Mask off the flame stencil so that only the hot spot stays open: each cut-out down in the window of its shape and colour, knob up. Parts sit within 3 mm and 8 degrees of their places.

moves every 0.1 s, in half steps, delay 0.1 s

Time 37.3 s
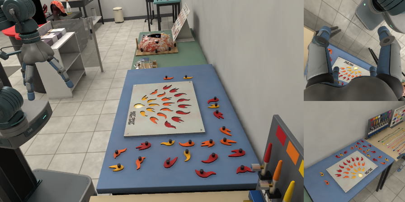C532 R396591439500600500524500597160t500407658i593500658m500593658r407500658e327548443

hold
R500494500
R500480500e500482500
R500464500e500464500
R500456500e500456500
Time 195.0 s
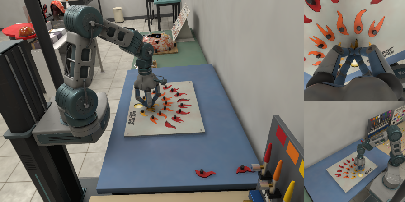C532 R484648480500600500401500484006t500488657i514500656m500512657r489500657e443540439

R500516500
R499512498
R500510500
hold
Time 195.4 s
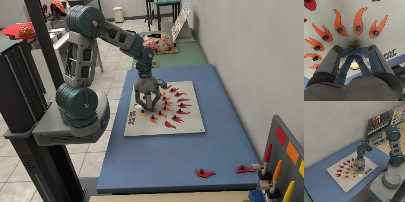C532 R484652480500600500401500484006t500488657i514500656m500512657r489500657e444541440

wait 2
Rt500508496i490501495m500487493r511501494
Rt500503499i496500498m500496498r504500498
Rt500499500i501500500m500501500r499500500
Rt500497500i503500500m500503500r497500500
Rt500495500i505500500m500505500r495500500
Rt500491500i509500500m500509500r491500500
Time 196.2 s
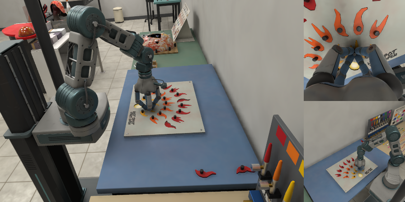C532 R484652480500600500401500484010t500485657i516500657m500515657r486500657e444541441

Rt500493500i507500500m500507500
Rt500496500i503500500
R500498500
R500482500i499500501
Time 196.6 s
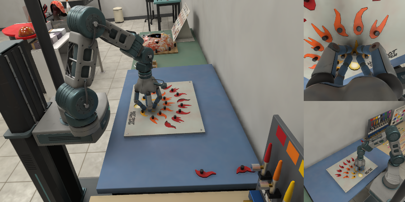C532 R484652480500600500401500484025t500478657i523500657m500522657r478500657e444541441

R501468498500504500500
R505468486500520500500
R513478472500540500500
R522488452500568500500
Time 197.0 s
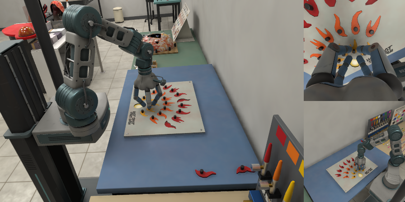C532 R485646478500600500400500494025t500478657i522500658m500522657r478500657e442539438

R530496436500594500500
R532500427499606502500e494508477
R534500426499608502500
R532500427500608500500
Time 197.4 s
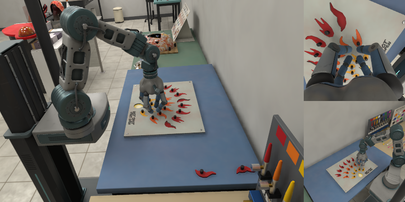C532 R491645464499600500419500559025t500478657i522500658m500522657r478500657e440540433

R534500428499608498500
R534500428500606500500
R534500428500606500500
R534500426498608501500
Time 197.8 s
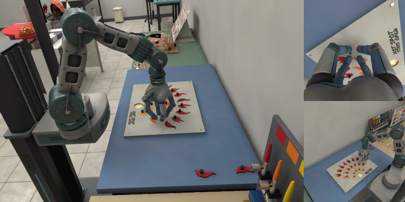C532 R498645449500600501486499599025t500478657i522500658m500522657r478500657e441540428

R532500427498608501500
R532500427500608500500
R534500428500608500500e516512477
R534500428498606501500e515514477
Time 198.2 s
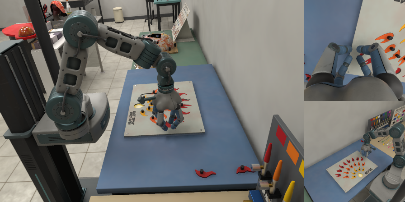C532 R505645433500600501563500578025t500478657i522500658m500522657r478500657e444542423

R532500427498606501500e518516476
R534500426499608498500
R534500426499608498500
R534500428498608501500
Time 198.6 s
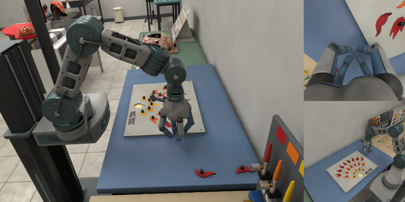C532 R513645417500600500600500509025t500478657i522500658m500522657r478500657e449545418

R534500428498608501500
R534500428499608498500
R532500429499606498500
R532500427500606500500e531524469
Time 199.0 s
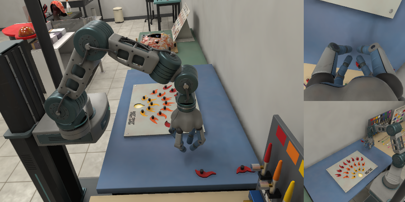C532 R521645399500600500569500427025t500478657i522500658m500522657r478500657e457549411

R534502428498606501500e529526471
R531508431498602499500
R529514440498592499500
R521516455499566498500
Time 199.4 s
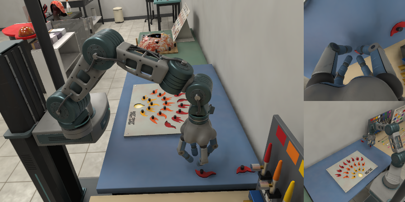C532 R527647385499600500501500400025t500478657i522500658m500522657r478500657e464554405

R512516474499538498500
R505508488499518498500
hold
R500500500
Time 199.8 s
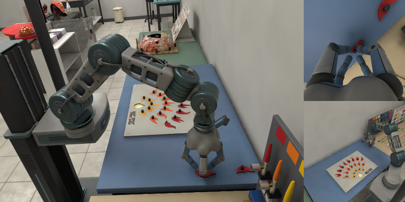C532 R529649381500600500482500402025t500478657i522500658m500522657r478500657e466556404

hold
R498502501t500505500i494500500m500495500r504500500
R498514499
R497526497t500505500m500495500r504500500
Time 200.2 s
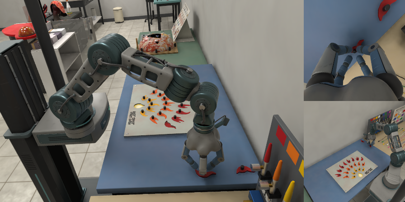C532 R529649381500600500482500402021t500480658i520500658m500521657r479500657e466556404

R498524499t500505500i494500500m500495500r505500500
R500514500t500505500i494500500m500495500r505500500
Rt500505500i494500500m500495500
Rt500505500i494500500m500495500r505500500
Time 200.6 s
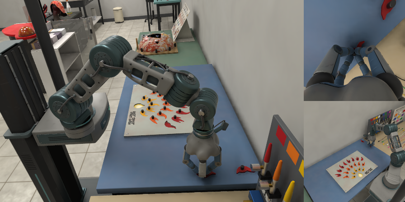C532 R529654381500600500482500402010t500486658i513500658m500515658r484500657e467557403

Rt500502498i496500497m500496498r503500498
Rt500506496i489500494m500490494r510500495
Rt500510493i484500489m500484490r516500490
Rt500511494i483500490m500484490r516500491
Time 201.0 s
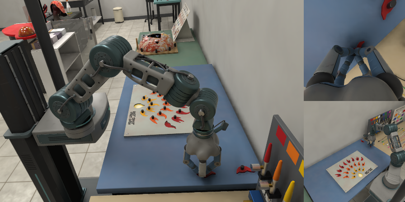C532 R529654381500600500482500402007t500487657i512500658m500513657r485500657e467557403

hold
hold
R500484500t500509495
R499468502
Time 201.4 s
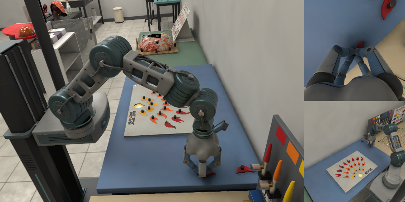C532 R529653381500600500482500402006t500488657i511500657m500513657r486500657e467557403

R493458519500506500500
R484460542501514502500
R475474575501522502500e468470534
R465490601498530501500e462468544
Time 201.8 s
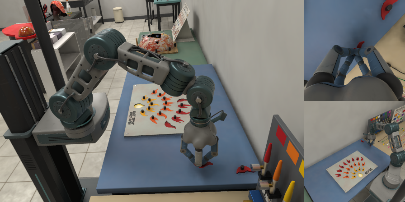C532 R525645390500600500473500404006t500488656i511500657m500513657r486500657e462551408

R460498611500534500500
R460500612500534500500
R463500614501534502500
R460500612501536502500
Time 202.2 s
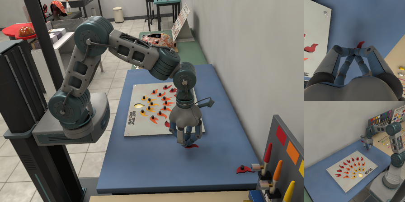C532 R518645411501600499453500412006t500488656i511500657m500513657r486500657e456545416

R460500612502536501500
R460500611502534499500
R463500606500532500500
R466500594501530502500
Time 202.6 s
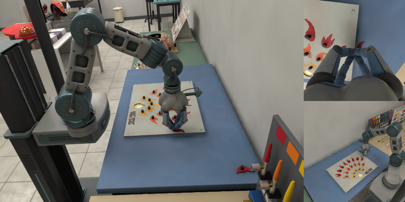C532 R509645435501600500431500427006t500488656i511500657m500513657r486500657e450541425

R477506568501522502500
R486512541502512501500
R495508518
R499502504500502500500
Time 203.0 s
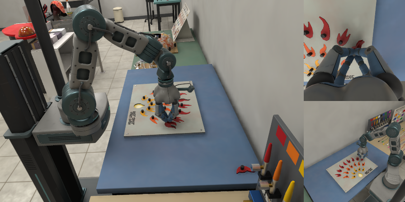C532 R505647448500600500422500437006t500488656i511500657m500513657r486500657e449539430

R500500500500500500500
hold
R499502498
R499510498e501508498
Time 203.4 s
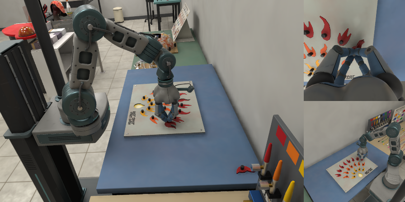C532 R505647448500600500422500437006t500488656i511500657m500513657r486500657e449539430

R498520499
R498520499
R499516498
R500512500t500509496r516500491
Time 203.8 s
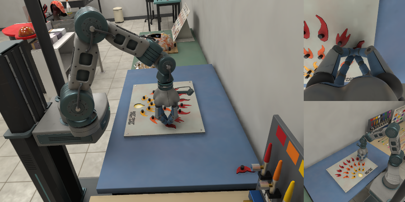C532 R505650448500600500422500437006t500488656i511500657m500513657r486500657e450541430

R500508500
R500504500
R500502500
hold
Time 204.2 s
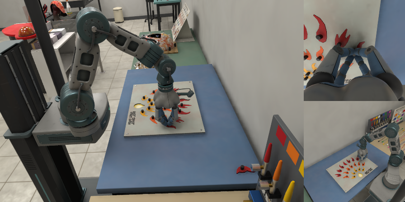C532 R505652448500600500422500437006t500488657i511500657m500513657r486500657e451541430

hold
Rt500504498i492500496m500492496r508500496
Rt500499500i499500500m500499500r499500500
Rt500498500i502500500m500502500r498500500
Rt500496500i504500500m500504500r496500500
Rt500494500i508500500m500506500r494500500
Rt500494500i508500499m500506500r494500500
Ri505500500m500503500r498500500
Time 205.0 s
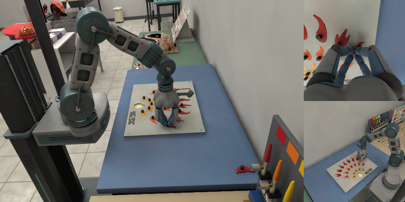C532 R505652448500600500422500437014t500484657i515500658m500517657r482500657e451541430

hold
R500490500
R500474500
R508466492500498500500
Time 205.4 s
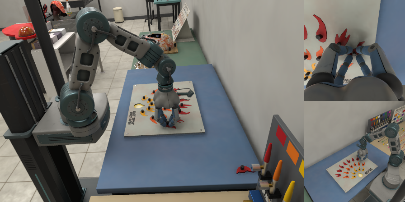C532 R505651448500600500422500437021t500480657i520500658m500520657r480500657e451541430

R520472476500492500500
R541484453499482498500
R563494429499472498500
R578500412499468498500
